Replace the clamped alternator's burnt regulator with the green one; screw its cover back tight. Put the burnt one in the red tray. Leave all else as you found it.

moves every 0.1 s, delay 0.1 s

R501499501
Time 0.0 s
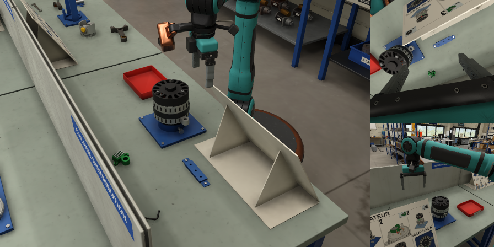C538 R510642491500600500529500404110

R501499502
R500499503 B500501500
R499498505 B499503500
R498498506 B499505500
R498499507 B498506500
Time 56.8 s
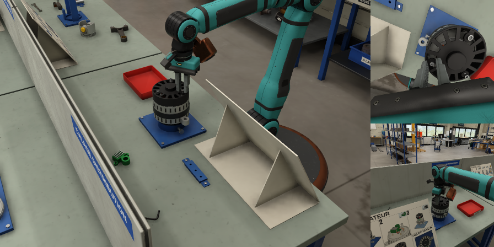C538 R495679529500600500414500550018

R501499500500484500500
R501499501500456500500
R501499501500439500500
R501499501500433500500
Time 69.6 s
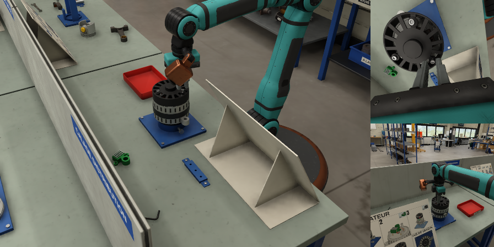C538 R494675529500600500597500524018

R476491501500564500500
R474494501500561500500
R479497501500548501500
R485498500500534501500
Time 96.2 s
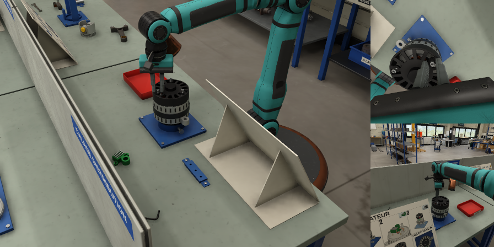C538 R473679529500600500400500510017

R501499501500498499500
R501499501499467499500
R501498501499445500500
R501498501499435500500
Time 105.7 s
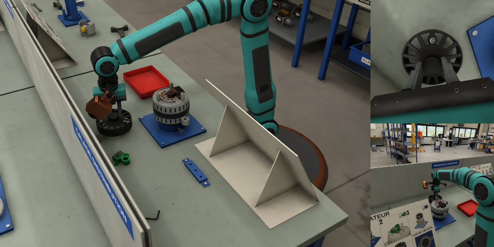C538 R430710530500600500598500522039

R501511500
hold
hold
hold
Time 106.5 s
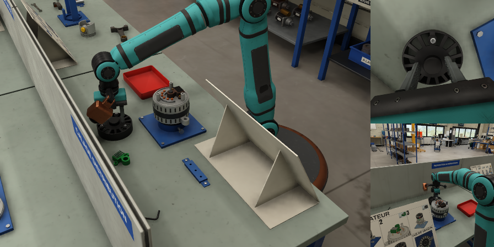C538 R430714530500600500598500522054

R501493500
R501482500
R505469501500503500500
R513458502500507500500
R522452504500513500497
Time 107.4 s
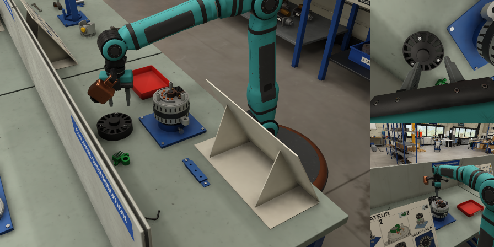C538 R439693532500600500600500504051

R513483502500508500500
R518478503500510500500
R527470505500515500500
R535463506500520500497
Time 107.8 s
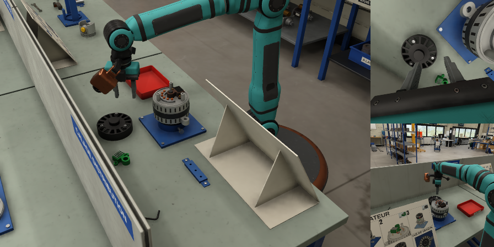C538 R445686532500600500600500492051

R541463507500523500500
R537472506500521500500
R529483505500516500500
R522492504500513499500
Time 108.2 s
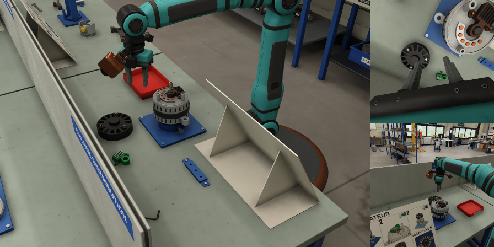C538 R457675534499600500595501468048

R521497504500512499500
R530498505500517500500
R544498507500525500500
R557498509500532500500
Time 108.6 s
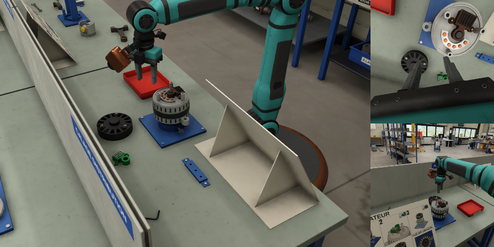C538 R465673536500600500588500452048

R563499510500536500500
R557499510500533500497
R545499508500527500500
R529499505500517500500
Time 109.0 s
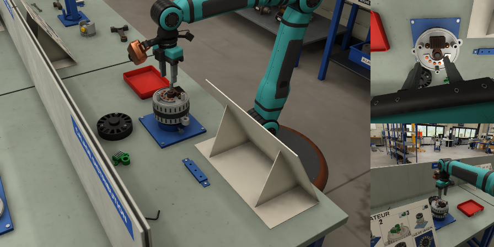C538 R485673539499600500562500422046

R515500502500509499500
hold
hold
hold
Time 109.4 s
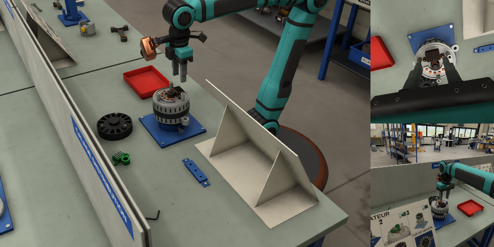C538 R492673540500600500549500413045

hold
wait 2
R501508500
R501518500
R501527500
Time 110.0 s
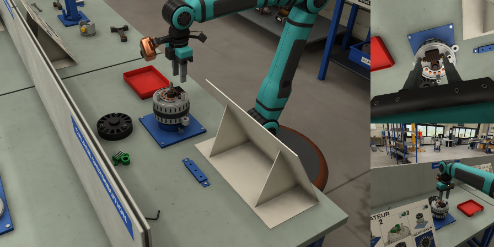C538 R492673540500600500549500413045

R500529500
R501526501
R501520501
R501512501
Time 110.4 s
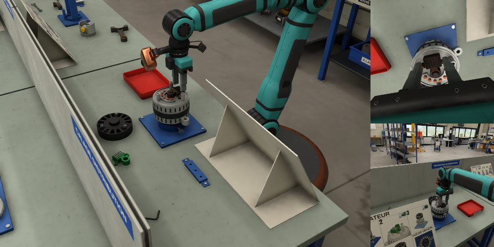C538 R492683540500600500549500413045

hold
R501501500
hold
R501499500500500501460
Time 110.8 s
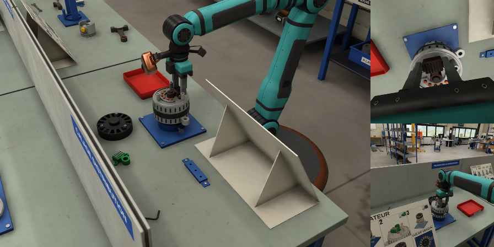C538 R492686540500600500549500413045

R501499500500500501460
R501499500500500500460
R501499500500500500490
R500496500500500500490
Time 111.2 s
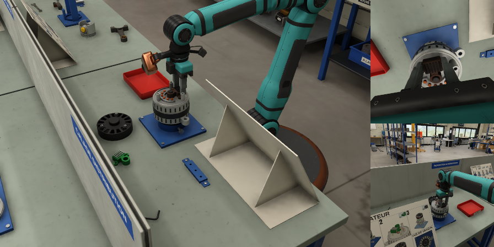C538 R492686540500600500549500413039

R501492501500500500490
R501490501
R501492501
hold
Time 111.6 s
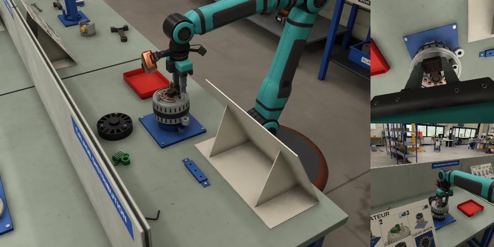C538 R492685540500600500549500413039

hold
hold
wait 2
R501487500
R500476502
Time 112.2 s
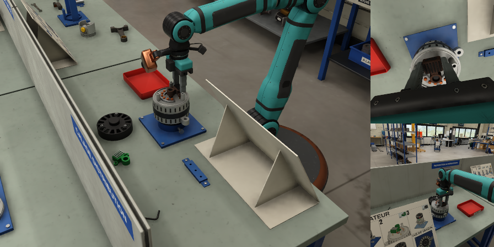C538 R492684540500600500549500413039

R496468511500497501500
R491470523500495500500
R487479532500493500500
R486488535500493500500
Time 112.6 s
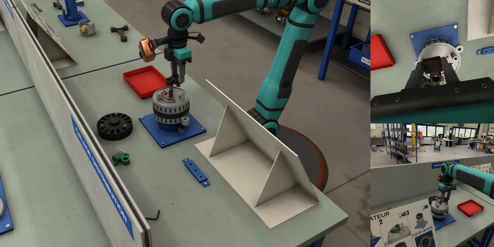C538 R490674544500600500552500415039

R488495528501494500500
R491497522501495500500
R490499525501494500500
R487499534500492501500
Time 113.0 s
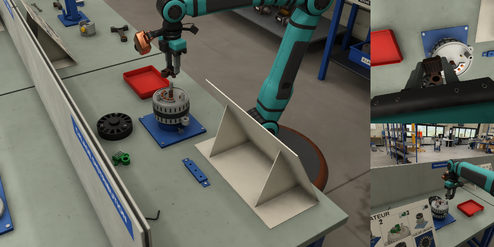C538 R486672554500600500558500419039

R482499543500491501500
R481499546500490501500
R484499537501492500500
R489500527501494500500
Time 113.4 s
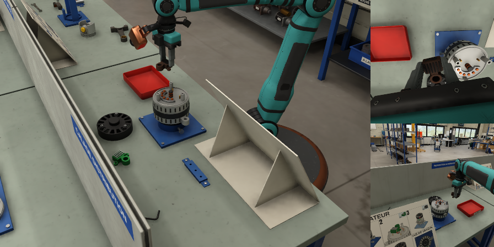C538 R480672568500600499567499426039

R492503522501495500500
R490509525500494500500
R486523534500492500500
R482537542500491501500
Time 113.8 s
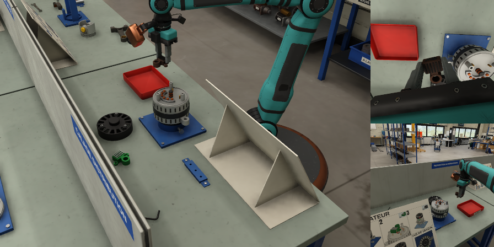C538 R476674577500600500572500431039

R480549547501490501500
R481555548501490501500
R481557546501490500500
R483555543501491500500
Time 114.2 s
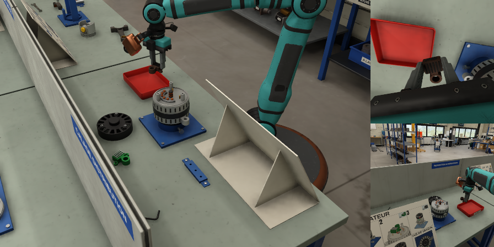C538 R469691592500600500580500440039

R486545534501492500500
R491533525500494501500
R495518514
hold
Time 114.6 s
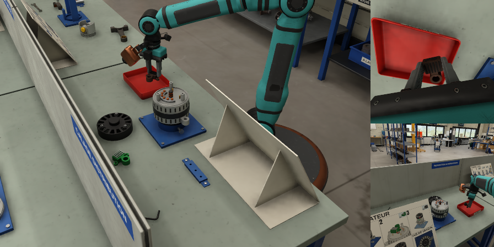C538 R464707604500600500585500447039

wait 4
R501499499
hold
hold
R501508499
R501517499
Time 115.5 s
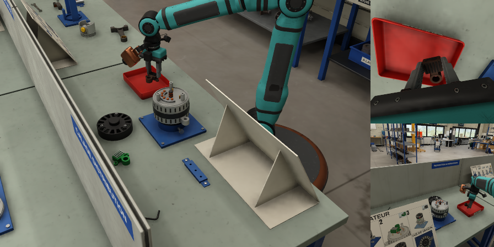C538 R464708605500600500585500447039

R501524499
R501523499
R501519500
R501515500
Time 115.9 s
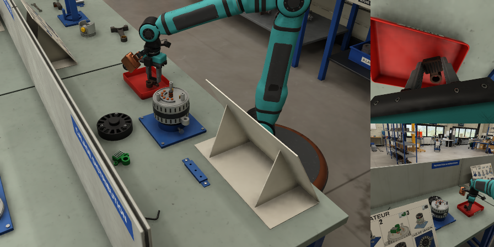C538 R463715604500600500585500447039

R501509500
R501504500501500500500
hold
hold
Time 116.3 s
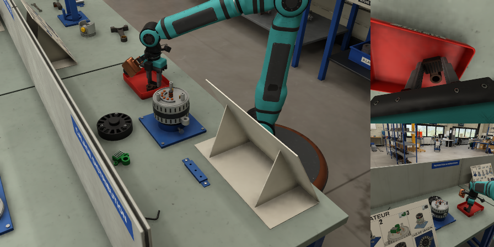C538 R464719604500600500585500447039

hold
R501499499500500500510
hold
hold
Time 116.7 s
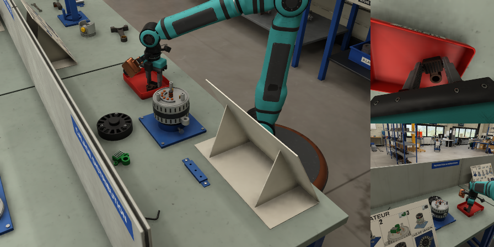C538 R463719604500600500585500447049

hold
R501492500
R501481500
R500469495500498500500
R498461487500495500500
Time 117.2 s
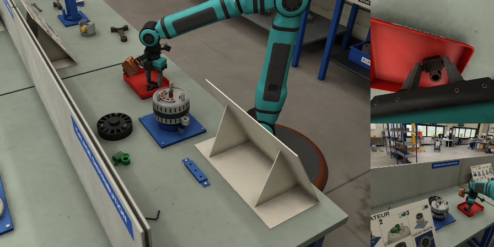C538 R463717604500600500585500447049

R495460474500491500503
R492465462500486500500
R492473459499485500500
R493482465499487500500
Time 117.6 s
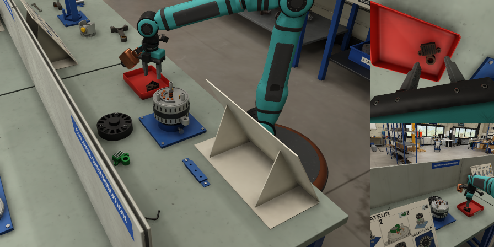C538 R462705597500600501590500456052

R496489474499490500500
R497492479500492500500
R495492473500490500500
R492489461500486500500
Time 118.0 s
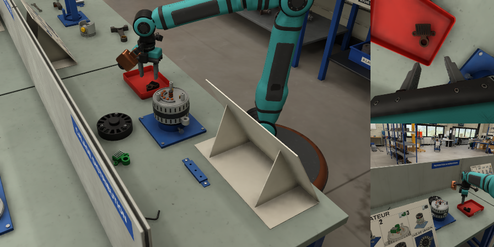C538 R460700586500600500595500469052

R489488446499481500503
R487487434499476500500
R486489430499475500500
R486492433499475500500
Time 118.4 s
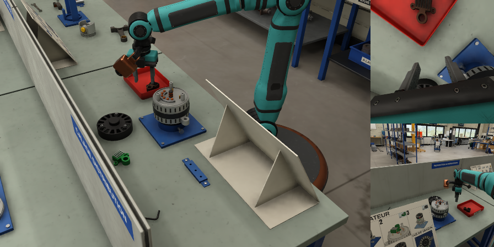C538 R456696570500600501599500489055

R489496445499480500500
R493497460499485500500
R495498472499490500503
R496499478499492500500
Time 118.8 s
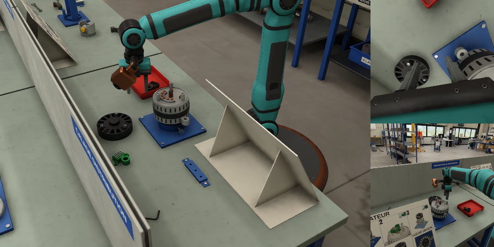C538 R452694550500600501599500515055

R495500471499489500500
R492501458500484500500
R488503443500479500500
R486506432500475500500
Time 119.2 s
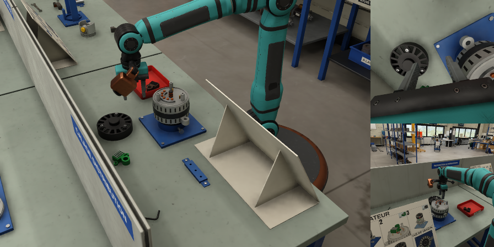C538 R450694540500600500596500528058

R485510427499473500500
R485512425499473500500
R485515427499473500500
R486517430499474500500
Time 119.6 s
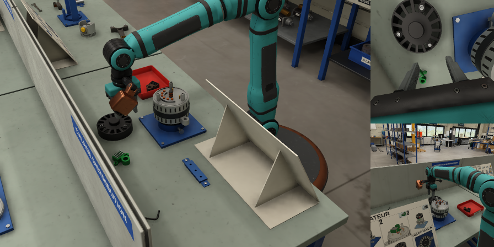C538 R444697515500600501583500556058

R488516441499478500500
R491512455499483500500
R494507471499489500500
hold
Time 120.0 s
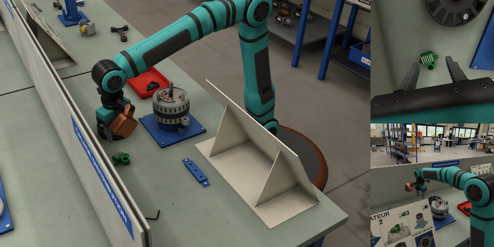C538 R440703494500600501565499576058

R499500496
hold
hold
hold
hold
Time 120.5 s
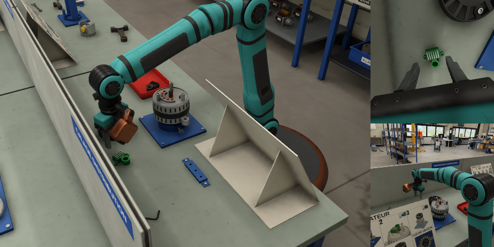C538 R439704490500600500561500579058

hold
R500498502
hold
hold
R501499502
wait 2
R501510501500500500497
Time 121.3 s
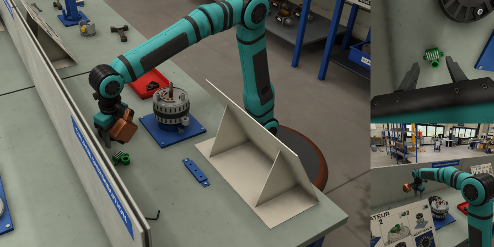C538 R439704490500600500561500579058

R501522501500500500496
R501533501
R501534501
R501530501
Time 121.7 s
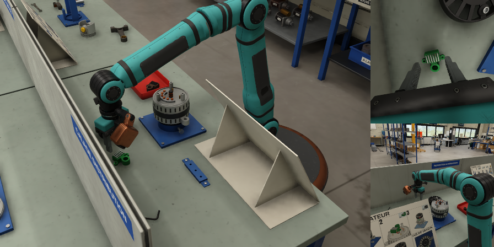C538 R439711490500600500561500579054

R501524501
R501514501
hold
hold
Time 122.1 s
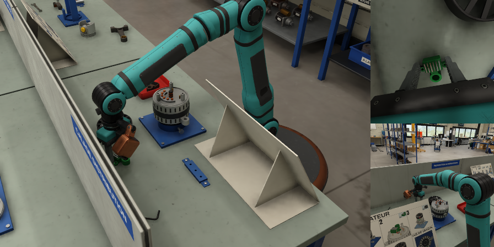C538 R439720490500600500561500579054

hold
R500499501500500500460
R500499501500500500460
R500499501500500500460
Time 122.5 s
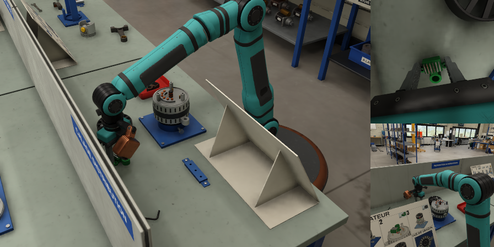C538 R439720490500600500561500579042

R501498500500500501490
R501496500500500501490
R501491501500500500490
R500489501
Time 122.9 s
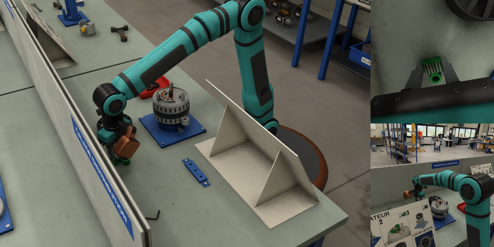C538 R439720490500600500561500579039

hold
R501496501
hold
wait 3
R501488501
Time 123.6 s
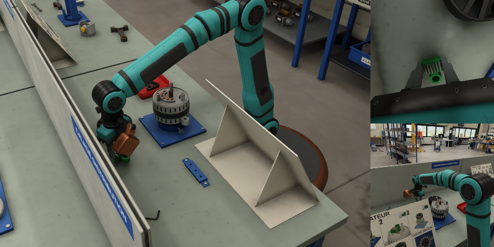C538 R439718490500600500561500579039

R503476503500503500500
R509462509499509500500
R516454516500517500500
R522449521500523500500
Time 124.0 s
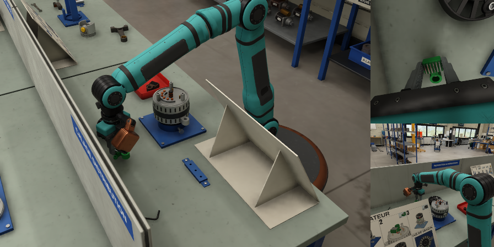C538 R440712491500600500564500577039

R525449524500526500500
R521459520500522500500
R516470516500517500500
R512479511500512500500
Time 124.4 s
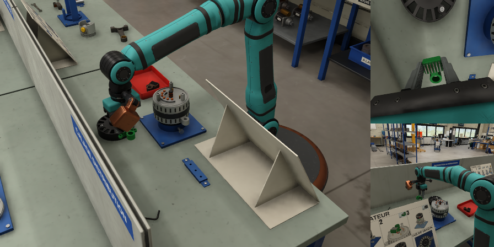C538 R447695498500600500583500556039

R512480511500511500500
R517472516500517500500
R524463523500525500500
R531456529500532500500
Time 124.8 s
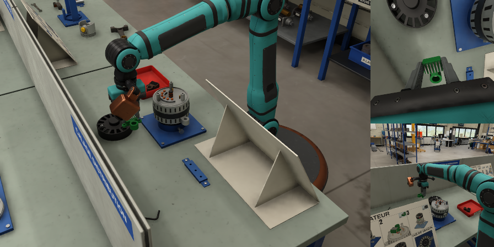C538 R452688502500600500591500542039

R535458532500535500500
R530470528501530500500
R523483522501524500500
R517493516501518500500
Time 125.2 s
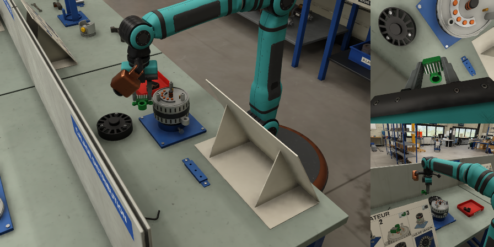C538 R463674512500600500600500505039

R516497515500517500500
R524498522500524500500
R532498530500533500500
R537498534500537500500
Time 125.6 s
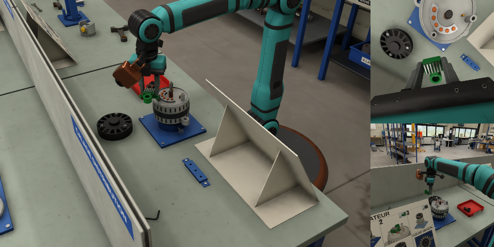C538 R469673518500600500598500481039

R535498532500535500500
R525499524500526500500
R517499516501518500500
R517500515501517500500
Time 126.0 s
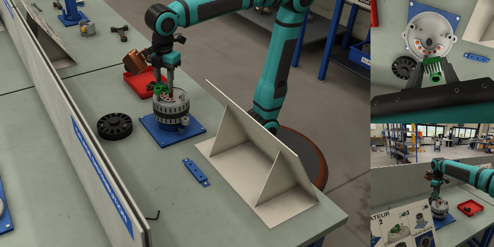C538 R480673529500600500582500443039

R522500519500522500500
R528503525500527500500
R528507527500528500500
R520513520500521500500
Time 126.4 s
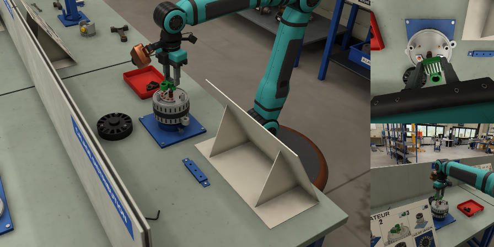C538 R487673535500600500565500424039

R511516510500512500500
R504512503
hold
hold
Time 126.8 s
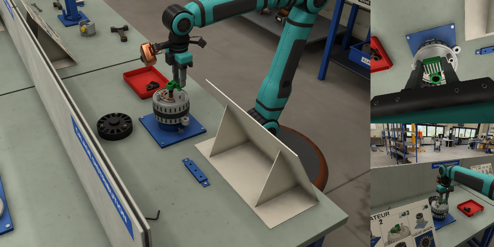C538 R492678540500600500549500413039

hold
hold
R501499500
hold
R502500499
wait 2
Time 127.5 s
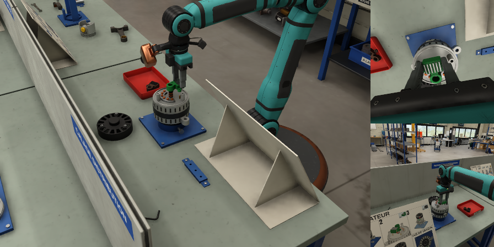C538 R492679540500600500549500413039

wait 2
R501501501
R501503501
R501505501
R501505501
